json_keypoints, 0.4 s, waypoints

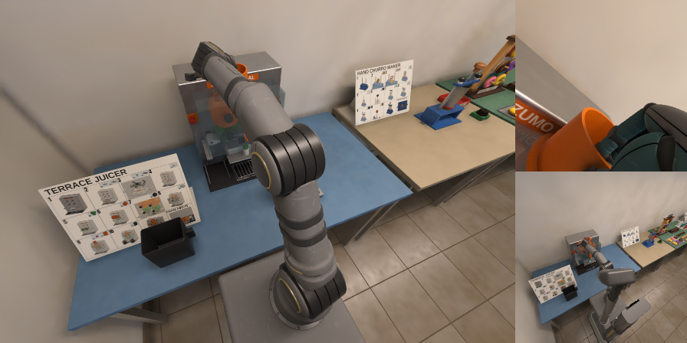R 648 -19 468, 35 -24 -91, 78 -46 42, 0, tips 13 34 104, 17 45 105, 3 46 105. Base. Camera 11 132 786, 60 -23 -77, -36 -93 0
{"arm": {"points": [606.6, 9.4, 577.1, 640.3, -14.7, 464.1, 656.0, -23.9, 472.4], "thumb": [12.8, 33.7, 104.0], "index": [17.1, 45.3, 105.0], "middle": [3.2, 46.1, 105.0]}, "base": [0.0, 0.0, 0.000]}

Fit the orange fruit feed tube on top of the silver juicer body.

{"arm": {"points": [618.7, -4.0, 574.1, 646.1, -20.4, 458.0, 662.6, -30.2, 465.1], "thumb": [13.5, 50.8, 97.0], "index": [16.6, 33.6, 100.0], "middle": [3.7, 40.1, 102.0]}}
